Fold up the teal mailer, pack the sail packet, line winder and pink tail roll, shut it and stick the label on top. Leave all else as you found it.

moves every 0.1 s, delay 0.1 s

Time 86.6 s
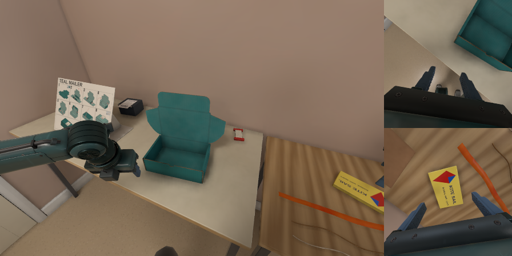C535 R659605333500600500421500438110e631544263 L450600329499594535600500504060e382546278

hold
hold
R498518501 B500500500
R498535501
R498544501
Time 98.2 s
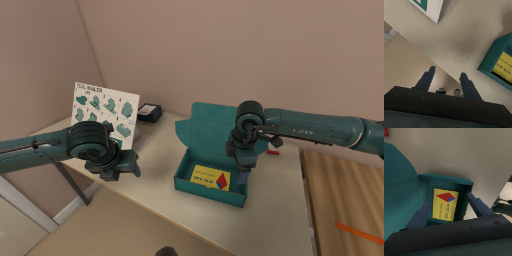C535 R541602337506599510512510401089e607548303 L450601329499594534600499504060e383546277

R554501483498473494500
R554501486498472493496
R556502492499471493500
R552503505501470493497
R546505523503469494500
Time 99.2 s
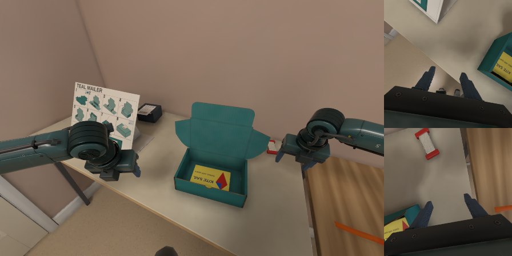C535 R590606348510596526592501462075e628546274 L450601329499594534600500504060e383546277

R513509555504489498500
R509508556503494499500
R506510557
R505510557
R504510557500500500500
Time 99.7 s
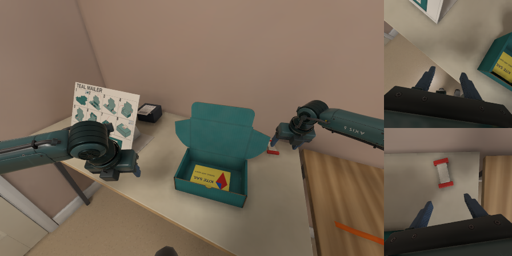C535 R598610374507594533598500479075e620548289 L450600329499594534600500504060e383546277

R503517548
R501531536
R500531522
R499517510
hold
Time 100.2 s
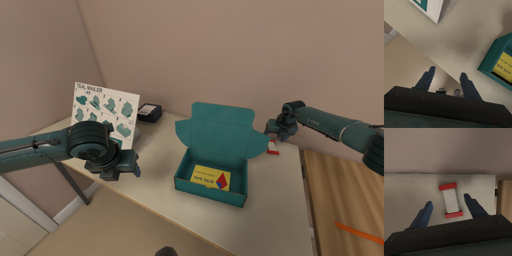C535 R601622398507594533598500480075e601555307 L450601329499594534600500504060e383546276

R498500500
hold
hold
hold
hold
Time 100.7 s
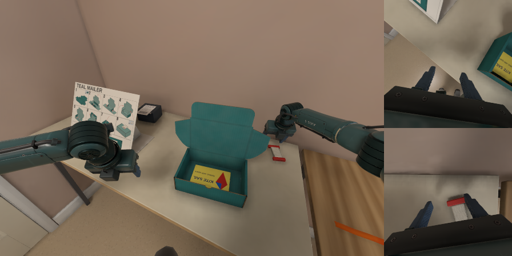C535 R600623399507594533598500480075e601556307 L450601329499594534600500504060e383546277

hold
R503500488500499500500
R506499476500497500500
R509499469500496500500
R507500471500497500500
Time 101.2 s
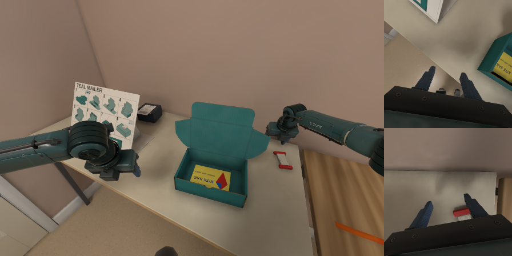C535 R601623394507594534598500481075e606555303 L450601329499594534600500504060e383546277

R504501482500498501500
R501500493
hold
hold
R504500478
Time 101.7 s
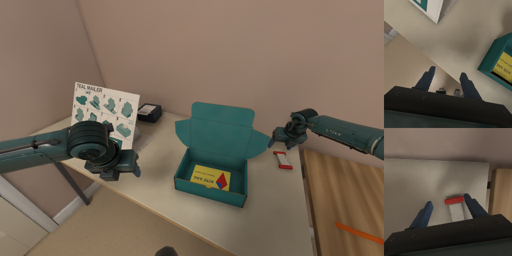C535 R603623386505594534599500485075e614554296 L450601329499594534600500504060e383546277

R507501459
R507500466
R501500488
R499501499
hold
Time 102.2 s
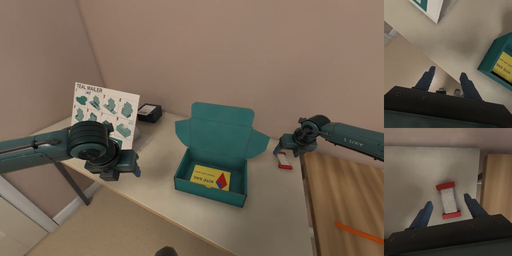C535 R605623375505594534599500485075e621552286 L450600329499594535600500504060e382546277

hold
hold
R500505500
R500510501
R500513501
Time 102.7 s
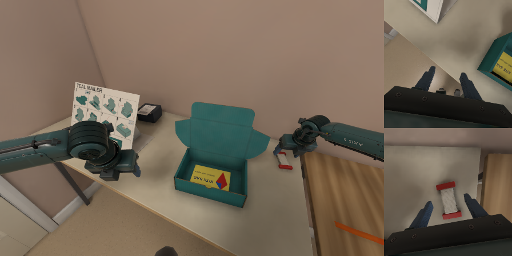C535 R605624375505594534599501485075e621552286 L450601329499594534600500504060e383546277

R499513501
R500513501
R500512500
R500508500
hold
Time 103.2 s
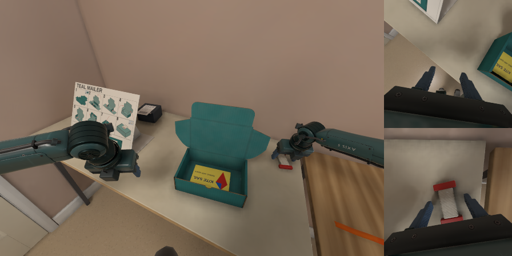C535 R605630375505594534599500485075e620554288 L450601329499594534600500504060e383546277

hold
R500500500500500500460
R500500500500500500460
R500500500500500500460
hold
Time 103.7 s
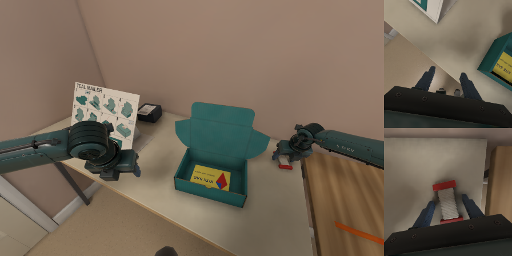C535 R605631375505594534599500485061e620554288 L450601329499594534600500504060e383546277

hold
hold
hold
hold
R500500500500500500494
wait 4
R499477498
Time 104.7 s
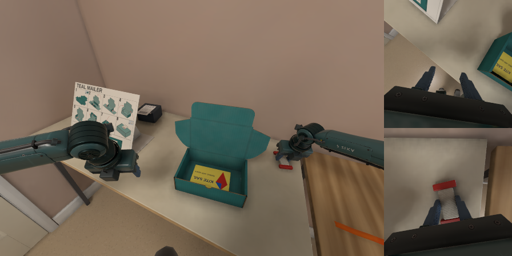C535 R605631375505594534599500485035e620554288 L450601329499594534600500504060e383546277

R497457493
R490454480500502500500
R483467467499503500500
R478478459500503499500
R476484455500503500500
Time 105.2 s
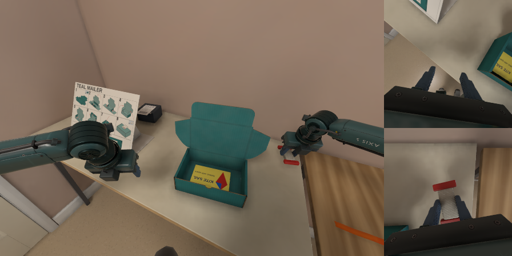C535 R600614365506594534598500482035e625549280 L450601329499594534600500504060e383546277

R474486453500504500500
R474487453499504500500
R474487453499504500500
R473487454499504500500
R468488459499503500500
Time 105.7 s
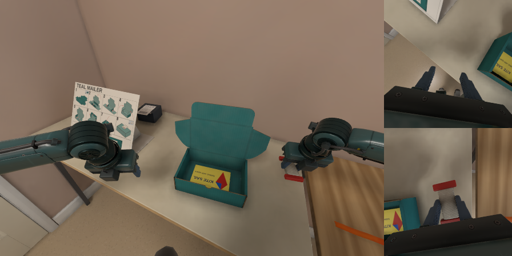C535 R586606341509594534597500475035e630545268 L450601329499594534600500504060e383546277

R462489466500503500500
R454492480e491502529
R449495493499501501500e481505547
R446498505e473505557
R447500512
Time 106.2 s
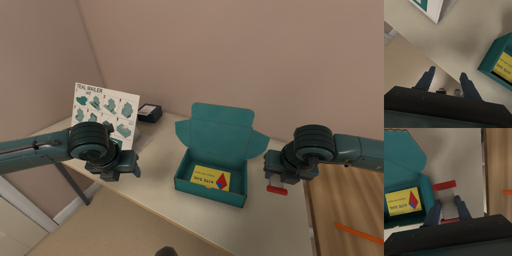C535 R563602329510594532596500472035e627546277 L450601329499594534600500504060e383546277

R448500515
R448501514
R448500514
R448499515
R447499516
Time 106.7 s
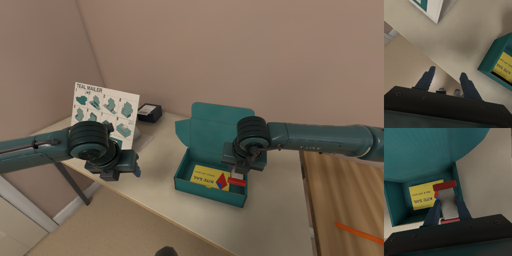C535 R535602337510594532596500472035e606549304 L450601329499594534600500504060e383546277

R447500515
R447500515
R451500514
R470500508
R489500503
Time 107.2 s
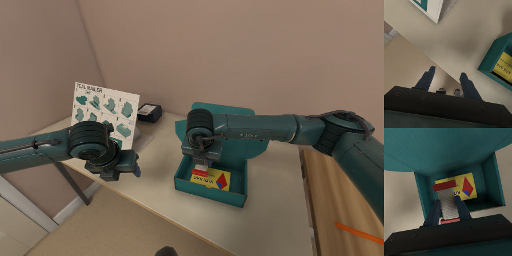C535 R509602345510594532596499472035e579551319 L450601329499594534600500504060e383546277

hold
R501500500
hold
hold
R505514510
R508528519
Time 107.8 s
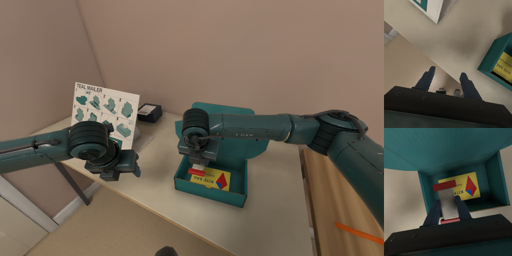C535 R508602345509594532596500472035e577551319 L450601329499594534600500504060e383546277

R508537517500501500500
R505539510
R502536504
R500530501
R500522500
